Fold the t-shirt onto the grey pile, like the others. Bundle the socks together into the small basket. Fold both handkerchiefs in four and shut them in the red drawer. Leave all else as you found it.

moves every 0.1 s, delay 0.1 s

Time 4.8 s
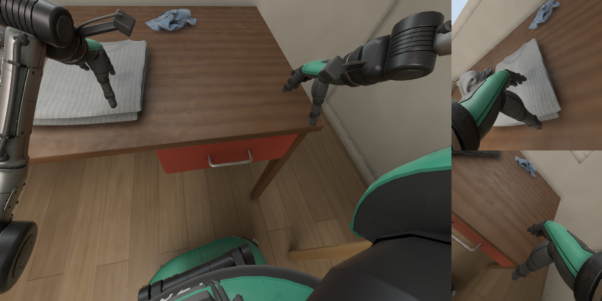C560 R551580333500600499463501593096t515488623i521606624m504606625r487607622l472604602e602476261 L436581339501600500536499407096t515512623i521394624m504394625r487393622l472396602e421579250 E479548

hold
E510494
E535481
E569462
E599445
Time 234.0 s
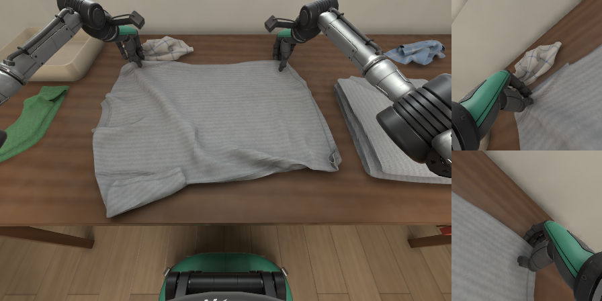C558 R545595400500600504488496599039t515520624i521574625m504574625r487575622l472577609e572549293 L429590392500600507498507400000t515462625i521447626m508448626r488453622l472451609e406549282 E500545

hold
hold
hold
R500501499
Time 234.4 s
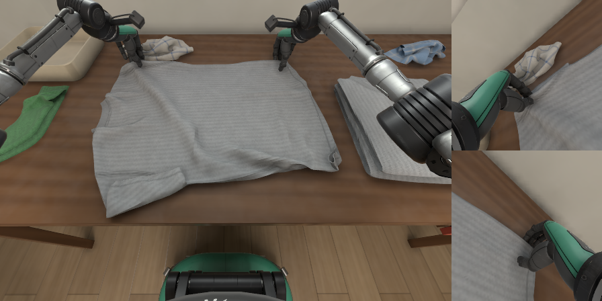C558 R545596400499600504488496599040t515519624i521574625m504574625r487575622l472577609e572549293 L429590392500600507498507400000t515462625i521447626m508448626r488453622l472451609e406549282 E500545

R500502499
R500503500
R500503500t500500501
hold
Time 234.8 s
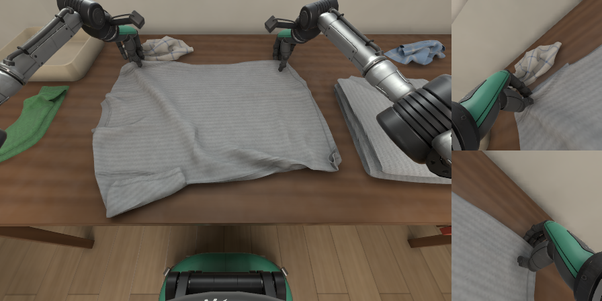C558 R545596400499600504488496599039t515520624i521574625m504574625r487575622l472577609e572549293 L429590392500600507498507400000t515462625i521447626m508448626r488453622l472451609e406549283 E500545

hold
R501504500
Rt500499500
hold
Rt500499500
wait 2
Rt500505500i500495500m500495500r500495500l500494500
hold
Rt500505500i500495500m500495500r500495500l500495500
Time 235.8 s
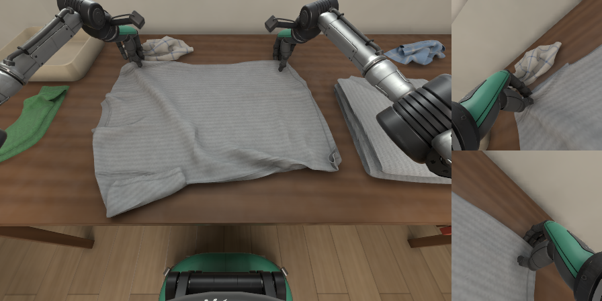C558 R545596400499600504488496599036t515521625i521572625m504572625r487573622l472573609e572549293 L429590392500600507498507400000t515462625i521447626m508448626r488453622l472451609e406549283 E500545

Rt500506500i500495500m500495500r500495500l500495500
Ri500495500m500495500r500495500l500495500
Rt500506500i500495500m500495500r500495500l500495500
Rt500506499i500495500m500495500r500495500l500495500
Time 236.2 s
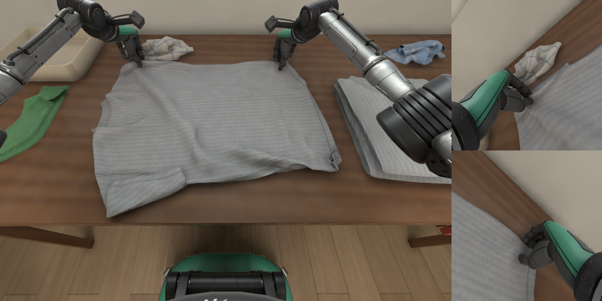C558 R545596400499600504488496599025t515525625i521565625m504565625r487566622l472567609e572549293 L429590392500600507498507400000t515462625i521447626m508448626r488453622l472451609e406549283 E500545

R500503500t500507499i500495500m500495500r500495500l500495500
Ri500495500m500495500r500495500l500495500
Rt501504500i500495500m500495500r500495500l500495500
R501503500t501504500i500495500m500495500r500495500l500495500
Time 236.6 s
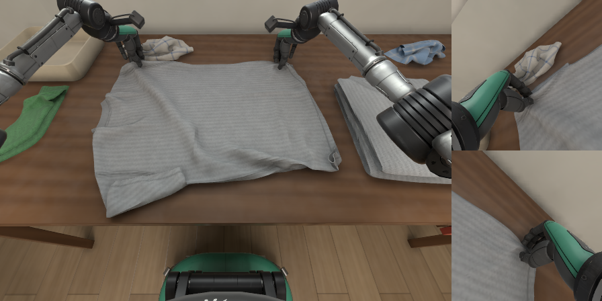C558 R545596400499600504488496599014t514531624i521560626m504559625r487560622l472561609e572549293 L429590392500600507498507400000t515462625i521447626m508448626r488453622l472451609e406549282 E500545

Rt501504500i500494500m500495500r500495500l501495500
Rt500505500i500494500m500495500r500495500l501495500
R500504501t500505500i500494500m500495500r500495500l500495500
Rt500506500i500493499m500494500r500494500l500495500
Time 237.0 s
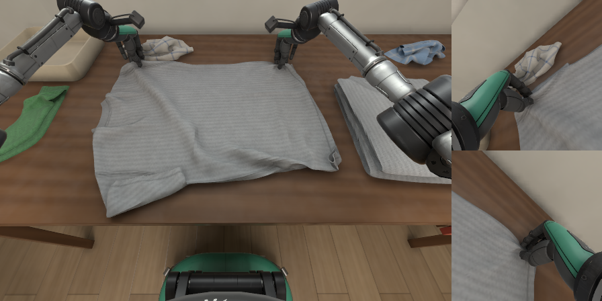C558 R545596400499600504488495599005t515533625i521553626m504554626r487554622l473555609e572549293 L429590392500600507498507400000t515462625i521447626m508448626r488453622l472451609e406549283 E500545

Rt500502499i500494498m500494499r500494500l500495500
R501504500t501509497i499495498m500497498
Rt503527491i498487495m501492496
Rt505541481i497480491m501489494
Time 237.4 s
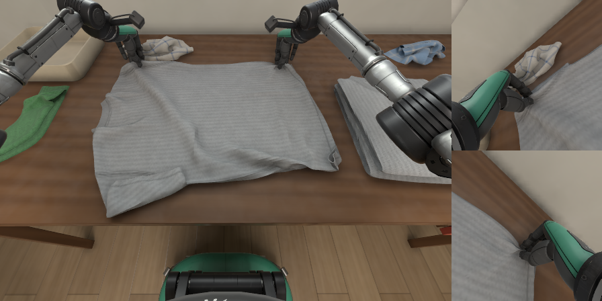C558 R545596401499600505488495599002t514533625i521548625m504551626r487548622l472549609e572549293 L429590392500600507498507400000t515462625i521447626m508448626r488453622l472451609e406549282 E500545

Rt507547475i497477488m501487493
hold
Ri497476487m501486492
hold
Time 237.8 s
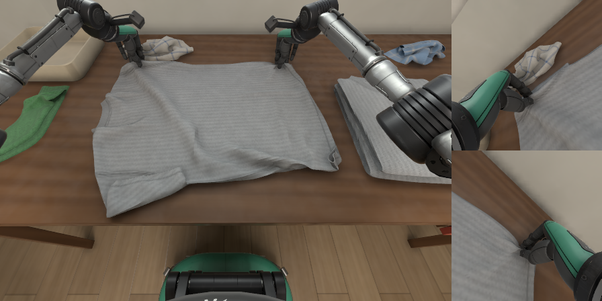C558 R545596401499600505488495599000t515536625i521550625m505551626r487548622l472549609e572549293 L429590392500600507498507400000t515462625i521447626m508448626r488453622l472451609e406549283 E500545

hold
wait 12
R502498499 L500497500
R503493498 L501493500
R505486497i497474486 L502487499
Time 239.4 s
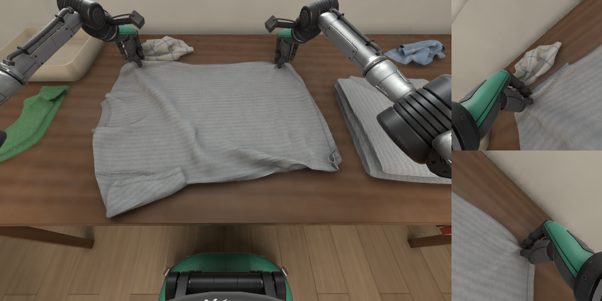C558 R545595400500600504488496599000t515536625i521550626m506552626r487547622l472549609e573549293 L429589392500600507498507400000t515462625i521447626m508448626r488453622l472451609e406549282 E500545

R507480495 L502484498
R507479493 L501484497
R507482492 L501485496
R506484491 L502485495
